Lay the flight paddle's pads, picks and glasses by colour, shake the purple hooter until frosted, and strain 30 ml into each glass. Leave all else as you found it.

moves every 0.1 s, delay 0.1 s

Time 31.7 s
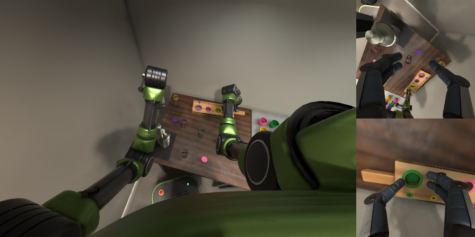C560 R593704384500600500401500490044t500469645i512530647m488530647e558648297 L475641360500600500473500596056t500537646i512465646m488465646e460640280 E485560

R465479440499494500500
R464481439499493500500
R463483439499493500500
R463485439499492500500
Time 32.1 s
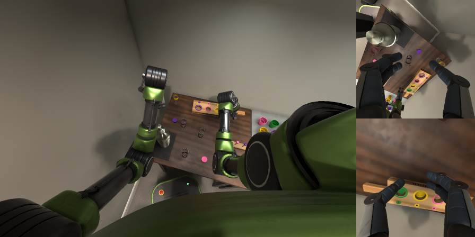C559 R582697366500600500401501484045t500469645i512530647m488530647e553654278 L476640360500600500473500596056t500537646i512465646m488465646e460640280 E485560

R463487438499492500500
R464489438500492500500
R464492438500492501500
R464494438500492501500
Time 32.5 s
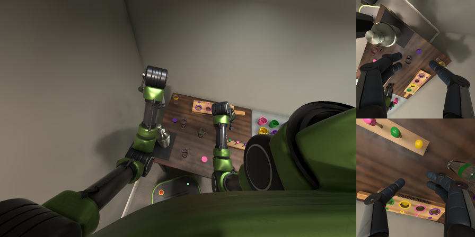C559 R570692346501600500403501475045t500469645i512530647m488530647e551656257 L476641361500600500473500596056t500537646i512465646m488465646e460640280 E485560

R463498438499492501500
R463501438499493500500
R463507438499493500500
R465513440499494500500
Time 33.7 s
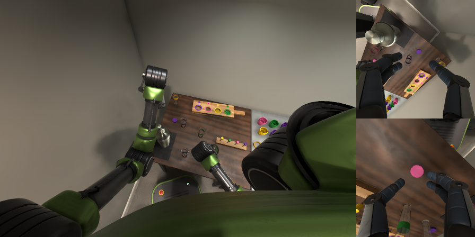C559 R544705302501600500409501458045t500469645i512530647m488530647e577644224 L475641361500600500473500596056t500537646i512465646m488465646e460640281 E485560

hold
hold
R499504499
R499510499
R498519498
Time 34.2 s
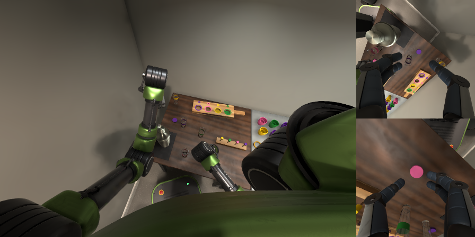C559 R544705302500600500409500458045t500469645i512530647m488530647e577644224 L476641361500600500473500596056t500537646i512465646m488465646e460640281 E485560

R498524498
R498524498500499501500
R499520498
R500516498
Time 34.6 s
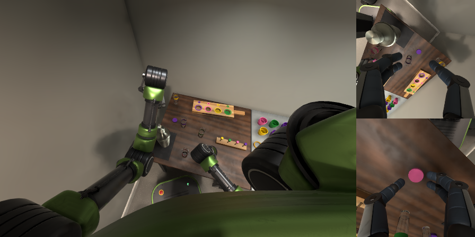C559 R544712301500600500409500458045t500469645i512530647m488530647e577644225 L476641361500600500473500596056t500537646i512465646m488465646e460640281 E485560

R500513498500500500500
R499508499
hold
hold
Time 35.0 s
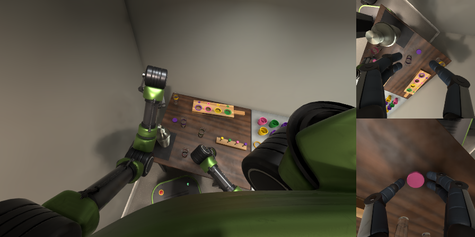C559 R544717301500600500410500457045t500469645i512530647m488530647e577644225 L476641361500600500473500596056t500537646i512465646m488465646e460640281 E485560

R500501499t500504500i500496500m500496500
Rt500505500i500495500m500495500
hold
Rt500505500i500495500m500495500
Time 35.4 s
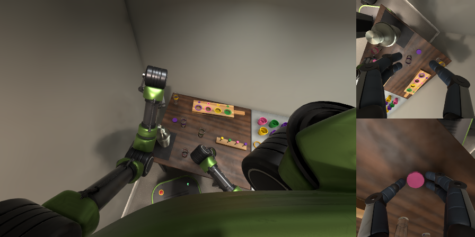C559 R543717301500600500410500457039t500471645i512527646m488528647e577644225 L476641361500600500473500596056t500537646i512465646m488465646e460640281 E485560

Rt500505500i500495500m500495500
Rm500495500
Rt500505500i500495500m500495500
Rt500502500i500500501m500495500
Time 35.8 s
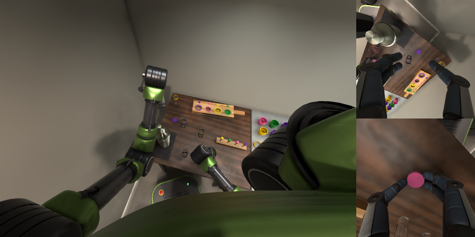C559 R544717301500600500410500457031t500474646i512523647m488522647e577644225 L476641361500600500473500596056t500537646i512465646m488465646e460640281 E485560

Rt500500499i500501500m500498500
Rt500504499i500498499m500498499
Rt500508498i500495499m500496499
Rt500510497i500494498m500495498
R500500498m500494498
R500494499t500508498i500493498
R500486500
R501474507
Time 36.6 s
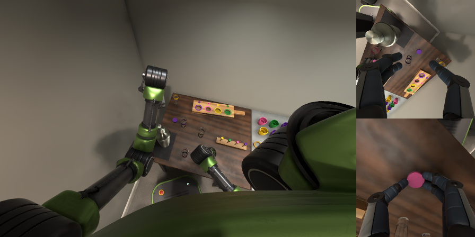C559 R544717301500600500410500457028t500476645i512522646m488521646e577644225 L476641361500600500473500596056t500537646i512465646m488465646e460640281 E485560

R502464514
R503455525
R505449533
R506448541
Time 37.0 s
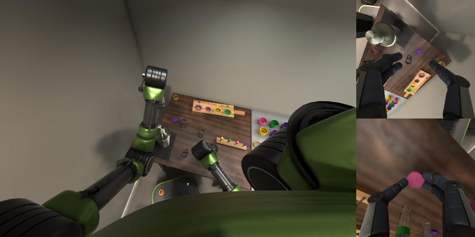C559 R544706305499600500410499457028t500476645i512522646m488521646e573645225 L475640361500600500473500596056t500537646i512465646m488465646e460640281 E485560

R508451546
R509457551
R510463556
R510471560
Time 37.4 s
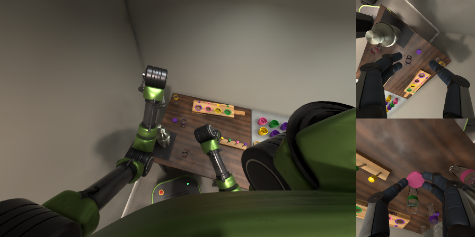C559 R546690320499600500410499457028t500476645i512522646m488521646e561651234 L476641361500600500473500596056t500537646i512465646m488465646e460640281 E485560

R511479564
R511489565
R511496567
R511504566
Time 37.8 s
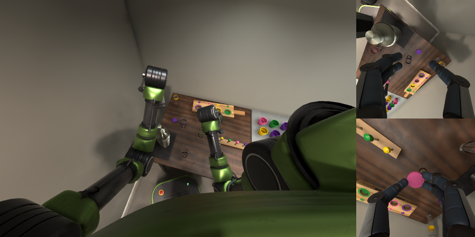C559 R550683341499600499410499457028t500476645i512522646m488521646e552655254 L476641361500600500473500596056t500537646i512465646m488465646e460640280 E485560

R510509566
R510515565
R510520563
R510525562
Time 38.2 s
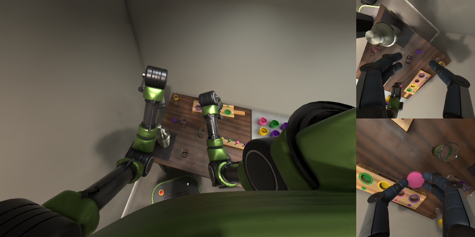C559 R553685363499600499410499457028t500476645i512522646m488521646e549655274 L476640361500600500473500596056t500537646i512465646m488465646e460640280 E485560

R510528560
R509530558
R508531553
R506526542
